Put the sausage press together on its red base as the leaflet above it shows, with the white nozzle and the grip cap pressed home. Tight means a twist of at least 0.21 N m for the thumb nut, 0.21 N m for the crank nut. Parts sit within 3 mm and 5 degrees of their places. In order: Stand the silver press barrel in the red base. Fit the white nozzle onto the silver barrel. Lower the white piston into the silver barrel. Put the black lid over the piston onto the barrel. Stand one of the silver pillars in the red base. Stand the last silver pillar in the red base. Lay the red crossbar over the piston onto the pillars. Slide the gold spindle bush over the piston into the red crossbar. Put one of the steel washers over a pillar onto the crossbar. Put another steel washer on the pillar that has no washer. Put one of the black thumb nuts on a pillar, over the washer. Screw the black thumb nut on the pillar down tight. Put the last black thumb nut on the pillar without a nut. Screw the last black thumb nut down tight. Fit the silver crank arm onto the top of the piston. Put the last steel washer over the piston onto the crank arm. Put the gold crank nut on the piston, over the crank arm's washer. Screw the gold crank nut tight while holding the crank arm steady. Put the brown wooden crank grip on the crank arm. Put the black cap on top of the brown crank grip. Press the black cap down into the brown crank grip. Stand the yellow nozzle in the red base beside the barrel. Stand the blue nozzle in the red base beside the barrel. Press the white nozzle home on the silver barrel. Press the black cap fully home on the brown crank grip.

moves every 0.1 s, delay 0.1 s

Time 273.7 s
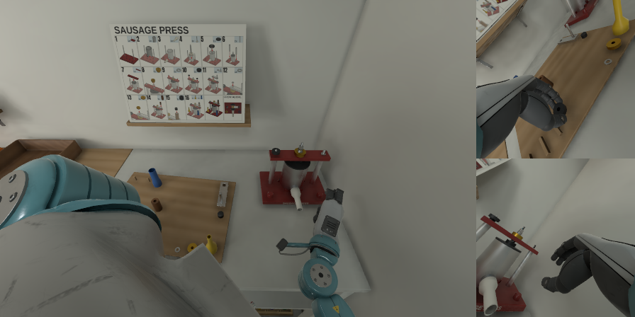C542 R564616330533554578536417542040t515519624i521574625m504574625e558609211 L415644320500600500455500411021t515470624i524434625m506435625e410578231 E547542

L538487518
L544485521e506520515
L546485521e508524519
L547484522501500499500e509526524
L548484521
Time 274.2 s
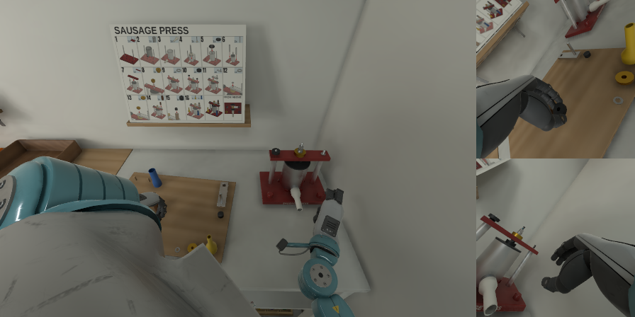C542 R564616330533554578536417542040t515519624i521574625m504574625e558609211 L436638330500600500455500411021t515470624i524434625m506435625e412587237 E547542

L548484521500500499500e503521535
L547483521e494512543
L547483520500500499500e493509548
L548483519e503514550
L548482518
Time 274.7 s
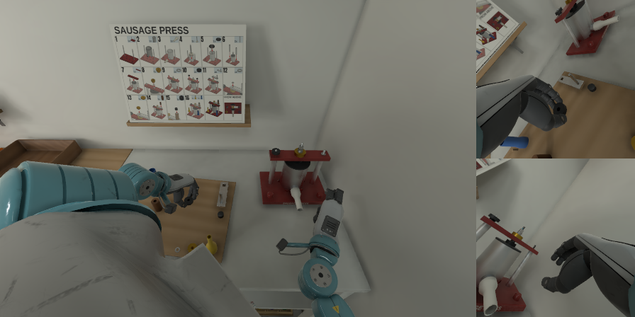C542 R564616330533554578536417542040t515519624i521574625m504574625e558609211 L462629341501600500455501411021t515470624i524434625m506435625e412596257 E547542

L548481517t503482494
L548481517500500499500
L548480516
L548480515
L548479515500500499500
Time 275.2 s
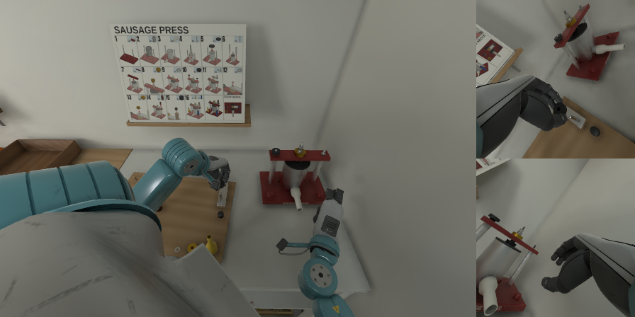C542 R564616330533554578536417542040t515519624i521574625m504574625e558609211 L488618350502600500455501411021t515470624i524434625m506435625e424605285 E547542

L548479515
L548479514
L548479514501500499500
L549478514
L549478514
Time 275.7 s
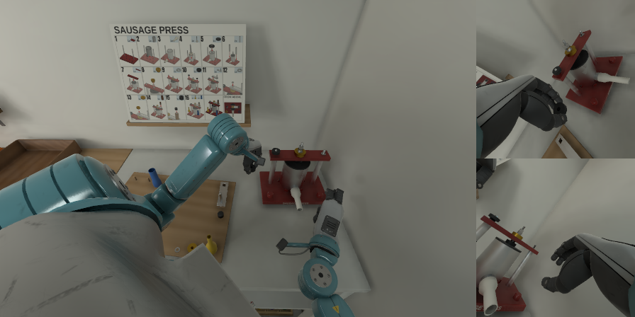C542 R564616330533554578536417542040t515519624i521574625m504574625e558609211 L513607358503600501456502410021t516470624i524434625m506435625e447604309 E547542

L548479514500500499500
L548479514
L548478514
L548478514501500498500
L548478514
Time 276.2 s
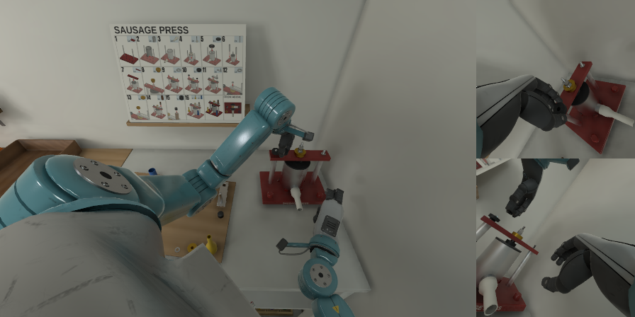C542 R564616330533554578536417542040t515519624i521574625m504574625e558609211 L539596366503600500456502410021t516470624i524434625m506435625e473596322 E547542

L548478514
L548478514
L548479514
L547481513e534464504
L540487511e523465507
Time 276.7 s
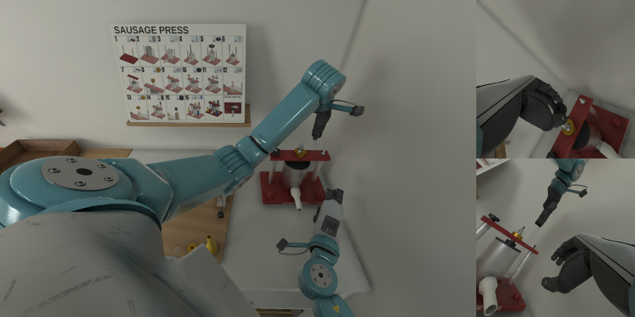C542 R564616330533554578536417542040t515519624i521574625m504574625e558609211 L564584374504600501456502410021t516470624i524434625m506435625e495580326 E547542

L530493509500500498500e513471508
L517501506500500498500e505486504
L507507503
hold
L501503500
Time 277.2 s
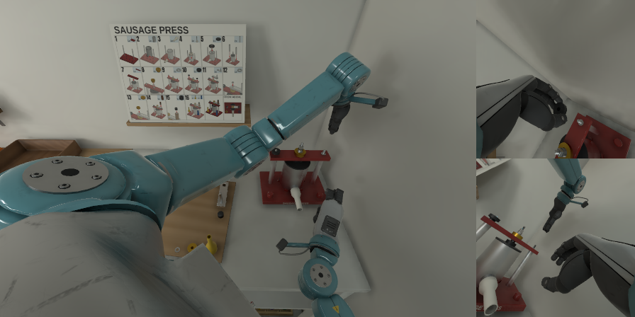C542 R564616330533554578536417542040t515519624i521574625m504574625e558609211 L576583377505600501456503410021t516470624i524434625m506435625e503568328 E547542

hold
hold
R500501500
R500505500e509502503 L500505501e502507498
R500513500e512510503 L500514501t502483495i498511497m500507498e505518496
R501522500e507519502 L500523500e506527496
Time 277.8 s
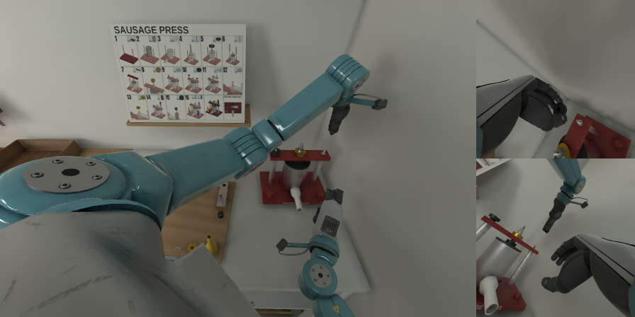C542 R564616330533553578536417542040t515519624i521574625m504574625e560609212 L576584377505600501456504410021t516470624i524434625m506435625e503569328 E547542

R500527500e501523501 L500527500e505530496
R499525500e500522501 L500525500e505528497
R499521500e501522501 L500521500e505525498
R500519500e502522501 L500519500e506525498
R501517500e502522500 L500517500e507525498
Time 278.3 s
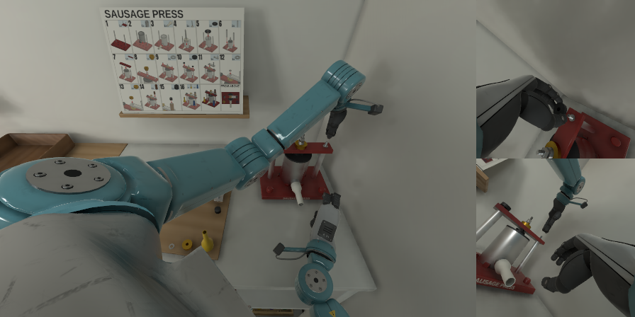C542 R562618328533554578536417542040t515519624i521574625m504574625e559609210 L574586376505600501456503410021t515471624i524434625m507435625e503573324 E547542

R500511500e502521500 L500511500e508520499
L500503499e506510499
hold
R500499500
L499501500
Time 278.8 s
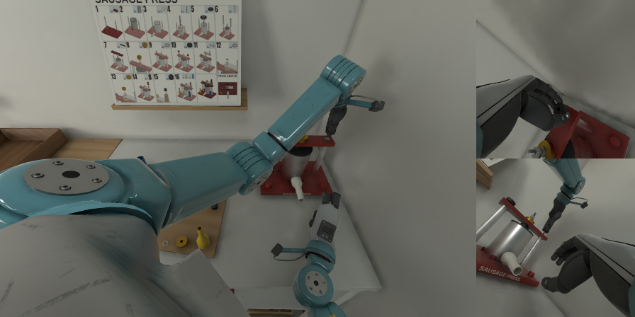C542 R560616326533554578536417542040t515519624i521574625m504574625e558609209 L572583374505600501456503410021t515471624i524434625m507435625e504574322 E547542

hold
L500501500500500501500
L500501499500502503500
L500502500501506504500e496496506
L500504500501512502500e488498511
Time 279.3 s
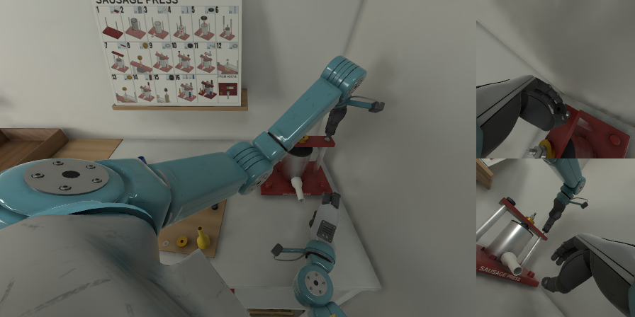C542 R560616327533554578536417542040t515519624i521574625m504574625e559609209 L572583374503600501455503411021t515471624i524434625m507435625e505574322 E547542

L499504500500515500500e484499513
L499503500500514500500e486499511
L500503500500510500500
hold
hold
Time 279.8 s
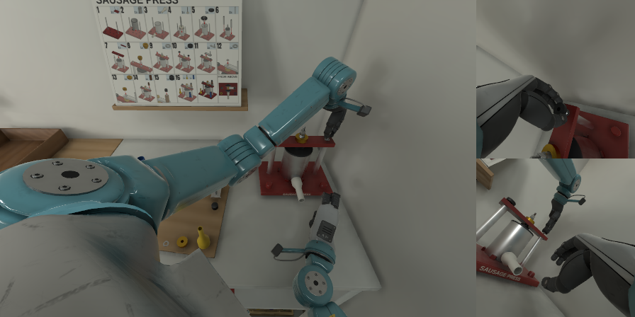C542 R560616327533554578536417542040t515519624i521574625m504574625e559609209 L572585374502600502437502423021t515471624i524434625m507435625e499573327 E547542

hold
L501503500499500501500t501484495
L501505501t501485496i498510497
L501506501499500501500t501487497m499506498
L501506500499504501500i499509498
